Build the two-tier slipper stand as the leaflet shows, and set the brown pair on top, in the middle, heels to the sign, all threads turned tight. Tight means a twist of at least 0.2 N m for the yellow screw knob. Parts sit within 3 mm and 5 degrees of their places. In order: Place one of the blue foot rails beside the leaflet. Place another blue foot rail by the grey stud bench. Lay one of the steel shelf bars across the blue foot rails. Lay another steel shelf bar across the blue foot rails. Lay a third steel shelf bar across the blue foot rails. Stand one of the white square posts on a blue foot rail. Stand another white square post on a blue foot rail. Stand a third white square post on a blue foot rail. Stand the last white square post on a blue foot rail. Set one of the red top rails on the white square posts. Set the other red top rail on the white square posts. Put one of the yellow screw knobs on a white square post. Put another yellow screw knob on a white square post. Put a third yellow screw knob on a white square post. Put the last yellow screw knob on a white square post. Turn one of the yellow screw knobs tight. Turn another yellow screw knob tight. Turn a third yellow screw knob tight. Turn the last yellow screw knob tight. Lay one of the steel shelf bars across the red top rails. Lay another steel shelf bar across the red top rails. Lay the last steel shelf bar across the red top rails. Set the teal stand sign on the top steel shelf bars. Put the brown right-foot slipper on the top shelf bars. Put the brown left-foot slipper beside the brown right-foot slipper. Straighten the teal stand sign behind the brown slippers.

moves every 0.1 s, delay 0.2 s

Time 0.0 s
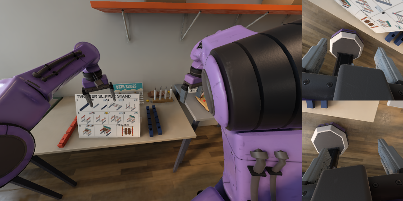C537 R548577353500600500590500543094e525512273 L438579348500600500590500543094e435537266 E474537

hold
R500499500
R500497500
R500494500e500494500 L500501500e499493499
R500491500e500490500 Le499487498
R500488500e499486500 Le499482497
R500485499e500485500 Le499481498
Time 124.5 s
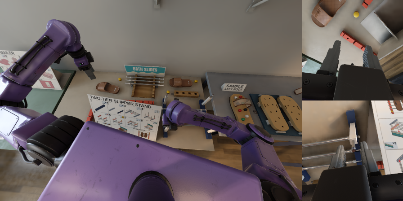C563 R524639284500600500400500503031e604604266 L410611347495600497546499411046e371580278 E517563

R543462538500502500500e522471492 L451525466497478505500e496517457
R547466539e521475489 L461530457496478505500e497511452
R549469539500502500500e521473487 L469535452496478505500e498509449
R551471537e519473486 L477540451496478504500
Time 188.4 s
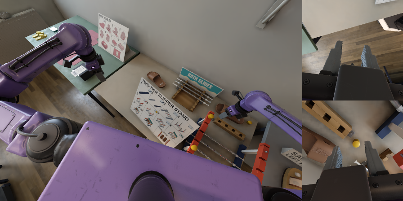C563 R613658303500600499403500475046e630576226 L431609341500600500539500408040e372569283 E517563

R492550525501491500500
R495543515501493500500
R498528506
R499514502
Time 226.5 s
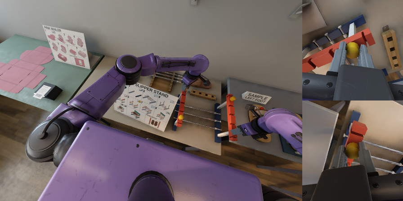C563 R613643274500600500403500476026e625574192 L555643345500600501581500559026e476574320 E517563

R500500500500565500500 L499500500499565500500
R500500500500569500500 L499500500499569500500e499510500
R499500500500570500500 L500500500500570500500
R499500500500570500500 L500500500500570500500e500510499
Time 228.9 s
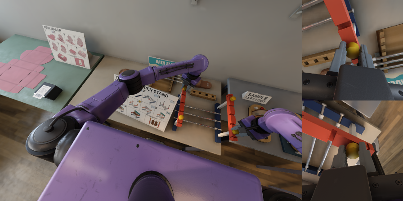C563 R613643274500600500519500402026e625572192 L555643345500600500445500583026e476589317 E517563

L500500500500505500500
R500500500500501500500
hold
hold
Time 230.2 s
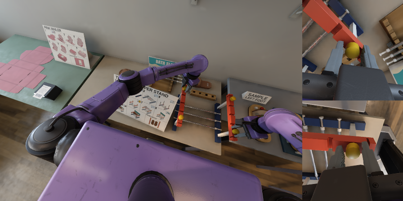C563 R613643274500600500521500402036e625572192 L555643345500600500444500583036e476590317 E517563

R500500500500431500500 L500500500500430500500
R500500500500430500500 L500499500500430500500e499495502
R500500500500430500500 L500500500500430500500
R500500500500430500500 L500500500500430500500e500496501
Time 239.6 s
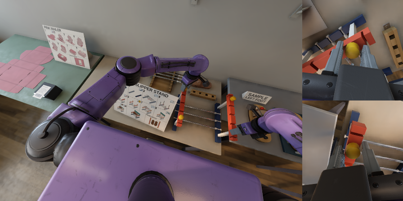C563 R613644274500600500403500477036e625574192 L555643345499600500581500558036e476575320 E517563

hold
R500500500500500500481 L500500500500500499481
hold
hold
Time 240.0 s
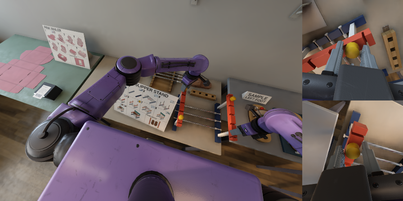C563 R613644274500600500403500476026e625574192 L555643345500600500580500559031e476575320 E517563

L500500500500500500500
R500500500500504500500 L500500500500504500500
R500500500500523500500 L500500500500523500500e500505500
R500500500500545500500 L500500500500545500500
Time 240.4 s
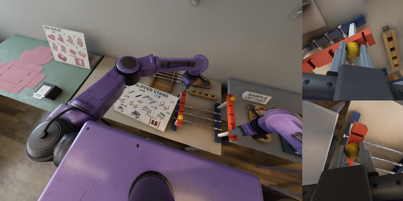C563 R613644274500600500403500476026e625574192 L555643345500600500581500559026e476575320 E517563

R499500500500561500500 L500500500500561500500e497510499
R499500500500567500500 L500500500500567500500
R500500500500569500500 L499500500500569500500e498510500
R500500500500570500500 L499500500500569500500
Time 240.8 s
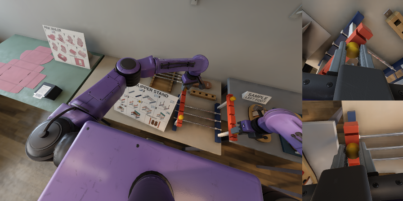C563 R613644274500600500407500536026e625573192 L555644344500600500600500502026e475578320 E517563

R500501500500570500500 L499500500500570500500e499510500
R500501500500570500500 L500501500500570500500
R500501500500570500500 L500501500500570500500e501510498
R500501500500570500500 L500501500500569500500e501510498
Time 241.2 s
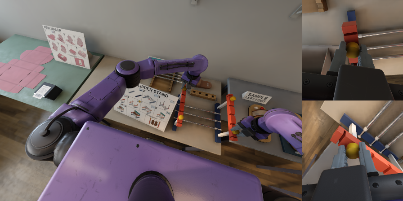C563 R613643274500600500464500593026e625573192 L555643345500600500569500428026e475580320 E517563

R500501500500569500500 L500501500500570500500
R500501500500569500500 L500501500500570500500e502509498
R500502500500570500500 L500501500500570500500
R500502500500570500500 L500502500500569500500e501510497
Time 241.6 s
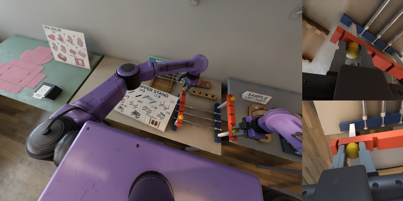C563 R613644274500600500544500590026e625573192 L555643345500600500494500400026e475583319 E517563

R500502500500570500500 L500502500500569500500
R500502500500569500500 L500502500500570500500e500509497
R500502500500569500500 L500502500500570500500
R500502500500570500500 L500502500500570500500e500507498
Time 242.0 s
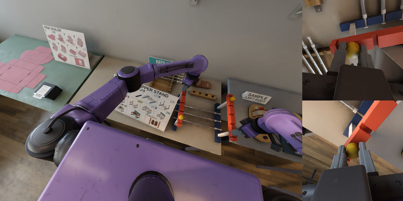C563 R614644274500600500596500529026e625572192 L555644345500600500422500437026e475586319 E517563

R500503500500570501500 L500503500500570500500e500509497
R500503500500570501500 L500503500500570500500
R500503500500570501500 L500503500500569500500e501506498
R500503500500570501500 L500503500500569500500e501507498
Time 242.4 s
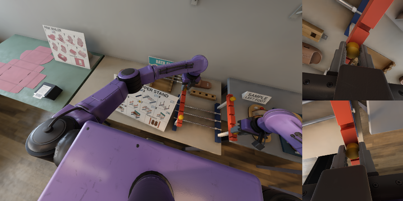C563 R614644274500600501586500449026e625572192 L555644345500600500401500515026e476588318 E517563

R500503500500569501500 L500503500500569500500
R500503500500568501500 L500503500500568500500e501508497
R500503500500559501500 L500503500500560501500
R500503500500549501500 L500503500500550501500
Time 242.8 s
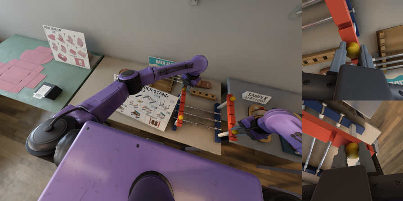C563 R614644274500600501521500402026e625572192 L555644345500600500443500582026e476590318 E517563

R500503501500542501500 L500503500500542501500
R500503501500537500500 L500503500500537500500e500504499
R500503500500526500500 L500503500500526500500
R500503500
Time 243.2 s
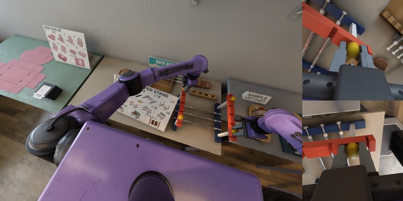C563 R614644274500600500468500405026e625572193 L555644345500600500494500600026e476591317 E517563

hold
hold
hold
R500502500499499501500 L500502500500499500500
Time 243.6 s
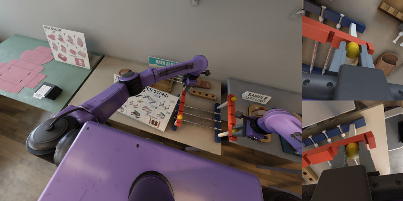C563 R614644274500600501457501410026e625572193 L555644345500600500505500600026e476591317 E517563

R500502500499498501500 L500502500500498500500
hold
R500502500500498500514 L500502500500498500514
hold
L500501500
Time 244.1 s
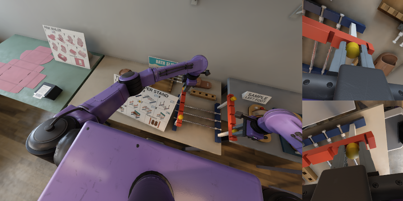C563 R614644274500600500458501409026e625572193 L555644345500600501504499600026e476591317 E517563

hold
R499497500 L500497499
R499488500 L500489499
R500477502500499500500 L499479498
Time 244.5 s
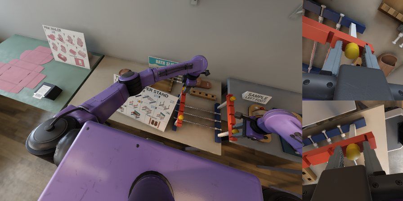C563 R613644274500600500459501409040e625572192 L555644345500600500503500600040e475591317 E517563

R504467513500493500500 L497467491500495500500e495489507
R507463527500486500500 L494459480500489500500e489487510
R511466542499480500500 L491458467500485500500e484486512
R513473552499477500500 L488461457499483501500e481482513
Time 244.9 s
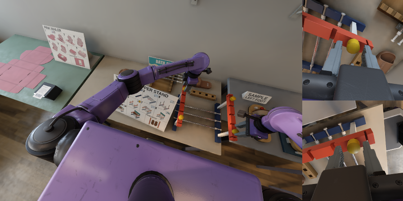C563 R614636276500600501463501407040e626571195 L555636343500600501500499600040e473588319 E517563

R515480558500477500500 L485467450499482501500e480480513
R516486560500477500500 L484472445499481501500e483479511
R517491561501477500500e504499559 L483478442499481501500e485479509
R517496561501476499500 L483484439499481501500e488480507
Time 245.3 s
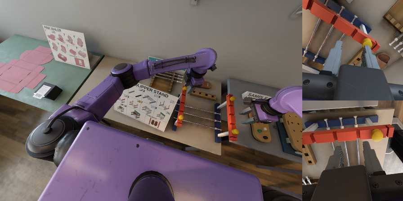C563 R619627293500600500489500401040e630570213 L551623328501600501480499598040e467582323 E517563

R516504561501476499500 L483493438499481501500e491484505
R515512558501477499500 L483504440499481501500e495488503
R512522545501482500500 L485521447499481501500e497500501
R508528529501483500500 L488535457499482500500e499512499
